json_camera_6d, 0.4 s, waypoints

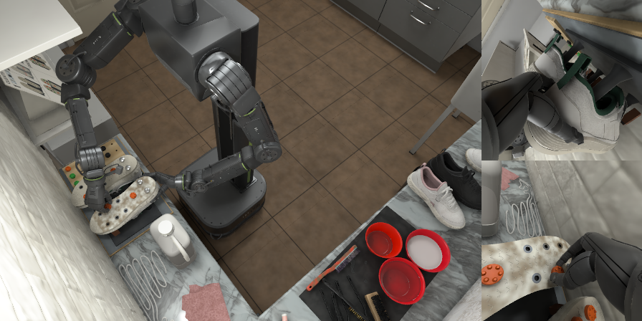R -455 157 1165, 6 42 90, -16 90 -41, 7, tips 13 25 104, 13 51 106, 5 37 56, -8 35 50, -18 34 46. L -349 114 1248, -76 53 -37, 65 66 -38, 68, tips 13 6 104, 18 -71 106, 4 -76 106, -11 -78 102, -23 -79 90. Base. Camera 1271, 0 -49 -87
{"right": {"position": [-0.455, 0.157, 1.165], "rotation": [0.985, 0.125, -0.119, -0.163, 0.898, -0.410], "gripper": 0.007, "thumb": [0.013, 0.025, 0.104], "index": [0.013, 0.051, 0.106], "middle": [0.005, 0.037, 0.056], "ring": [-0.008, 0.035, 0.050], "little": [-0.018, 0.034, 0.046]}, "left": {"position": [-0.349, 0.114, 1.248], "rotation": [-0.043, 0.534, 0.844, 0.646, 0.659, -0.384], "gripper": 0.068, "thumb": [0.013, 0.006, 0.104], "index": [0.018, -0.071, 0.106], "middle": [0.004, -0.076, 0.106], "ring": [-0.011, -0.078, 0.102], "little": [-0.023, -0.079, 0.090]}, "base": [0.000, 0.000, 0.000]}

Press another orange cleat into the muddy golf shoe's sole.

{"right": {"position": [-0.455, 0.151, 1.156], "rotation": [0.985, 0.125, -0.119, -0.164, 0.897, -0.410], "gripper": 0.000, "thumb": [0.013, 0.029, 0.103], "index": [0.014, 0.044, 0.104], "middle": [0.005, 0.037, 0.055], "ring": [-0.008, 0.035, 0.050], "little": [-0.018, 0.034, 0.045]}, "left": {"position": [-0.350, 0.114, 1.248], "rotation": [-0.044, 0.532, 0.845, 0.648, 0.659, -0.381], "gripper": 0.053, "thumb": [0.011, -0.024, 0.106], "index": [0.017, -0.053, 0.104], "middle": [0.005, -0.062, 0.105], "ring": [-0.010, -0.074, 0.103], "little": [-0.023, -0.078, 0.090]}, "base": [0.000, 0.000, 0.000]}
